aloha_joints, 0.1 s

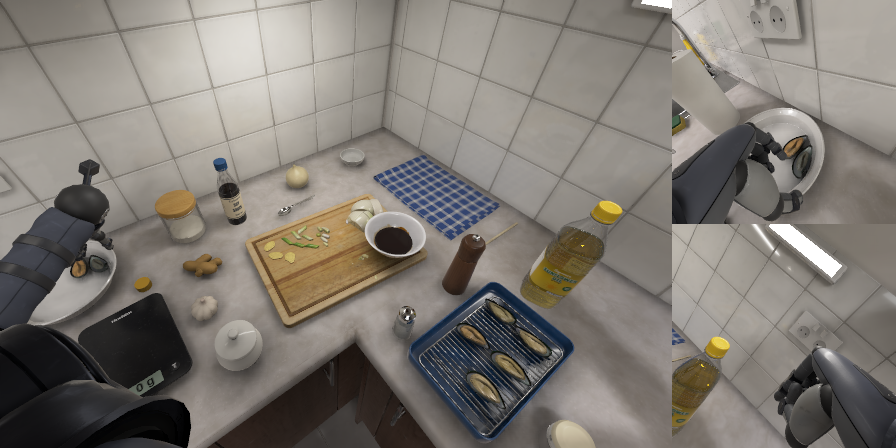R joints 78 70 -73 121 34 -70 69, 585 -328 317, 40 -8 -91, 89 -20 40, 0, tips 21 44 80, 17 48 125, 6 44 74, -10 40 66, -22 39 60. L joints -23 52 35 96 16 -93 112, 305 720 103, 28 17 -94, 58 -81 2, 28, tips 16 -17 125, 15 -76 126, 6 -43 74, -10 -40 66, -22 -39 59. Torso joints 847. Base. Head 25 46. Camera 123 34 650, 63 29 -72, 42 -91 0
[-0.410, 0.909, 0.604, 1.667, 0.284, -1.629, 1.963, 0.29, 0.016, -0.017, 0.125, 0.015, -0.076, 0.126, 0.006, -0.043, 0.074, -0.010, -0.040, 0.066, -0.022, -0.039, 0.059, 1.355, 1.225, -1.269, 2.106, 0.594, -1.215, 1.212, 0.00, 0.021, 0.044, 0.080, 0.017, 0.048, 0.125, 0.006, 0.044, 0.074, -0.010, 0.040, 0.066, -0.022, 0.039, 0.060, 0.847, 0.000, 0.000, 0.000, 0.438, 0.802]

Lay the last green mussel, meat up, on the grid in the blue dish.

[-0.416, 0.926, 0.641, 1.531, 0.256, -1.591, 1.972, 0.29, 0.015, -0.017, 0.125, 0.015, -0.076, 0.125, 0.006, -0.043, 0.074, -0.010, -0.040, 0.065, -0.021, -0.039, 0.059, 1.355, 1.225, -1.269, 2.106, 0.594, -1.215, 1.212, 0.00, 0.021, 0.044, 0.080, 0.017, 0.048, 0.125, 0.006, 0.044, 0.075, -0.009, 0.040, 0.066, -0.022, 0.039, 0.060, 0.847, 0.000, 0.000, 0.000, 0.436, 0.802]
